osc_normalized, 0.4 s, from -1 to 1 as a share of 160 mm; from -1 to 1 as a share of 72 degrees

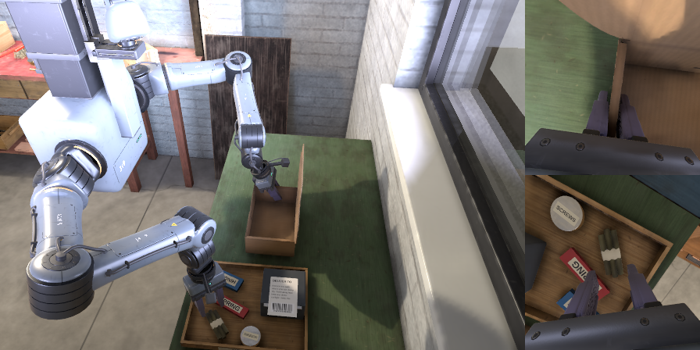R 388 -346 71, 10 -12 -99, -78 -62 0, 44. L 527 126 38, 42 9 -90, -2 -99 -11, 17. Base. Camera 586 -842 1000, -9 74 -67, 99 11 0

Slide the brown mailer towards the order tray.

[-0.008, 0.002, -0.058, 0.000, 0.000, 0.000, 0.06, 0.002, 0.003, 0.001, 0.000, -0.003, 0.001, 0.23, 0.000, 0.000, 0.000]
